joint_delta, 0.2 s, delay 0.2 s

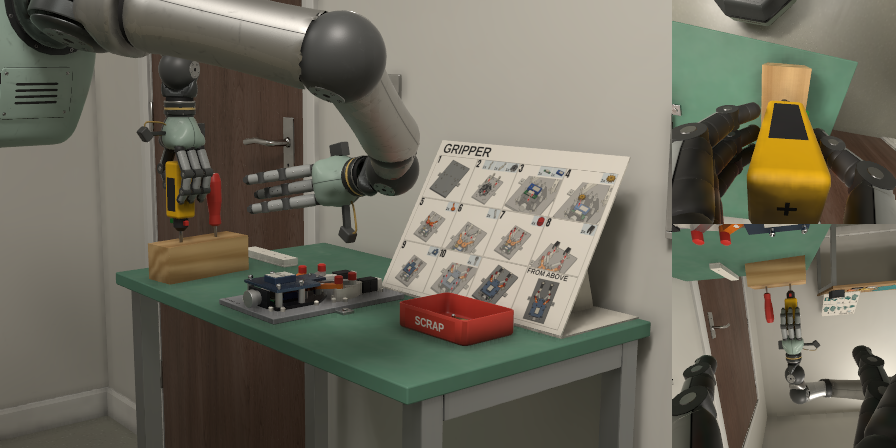R joints 65 67 -92 104 -14 43 -37, 493 -125 206, 4 97 -23, -100 5 1, 126, tips 0 -76 145, 23 102 129, 0 74 147, -23 102 129. L joints 115 42 -127 112 -65 10 70, 487 242 166, -1 0 -100, -7 100 0, 44, tips 0 32 145, 23 -30 146, 0 -30 147, -23 -30 147. Torso joints 774. Base. Camera -473 -1365 414, 63 76 -17, 77 -64 0

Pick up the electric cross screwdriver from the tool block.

R439494517503586528513500t500501500i500500500m500499500r500500500 L500500501501499500501495t500499500i500507500m500501500r500508500 B500500500
